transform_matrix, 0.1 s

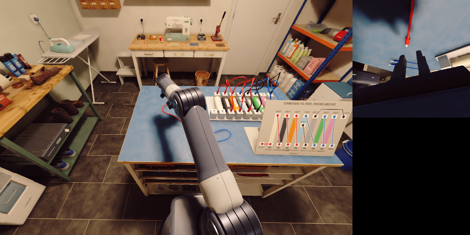R 612 130 90, -23 -47 -85, 94 -34 -6, 25. Base. Camera 21 156 692, 68 1 -74, 2 -100 0
matrix: 0.260 0.938 -0.228 0.612 0.814 -0.340 -0.472 0.130 -0.520 -0.063 -0.852 0.090; gripper: 0.025
base: 0.000 0.000 0.000

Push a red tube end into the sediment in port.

matrix: 0.394 0.869 -0.298 0.604 0.745 -0.492 -0.451 0.123 -0.539 -0.044 -0.841 0.083
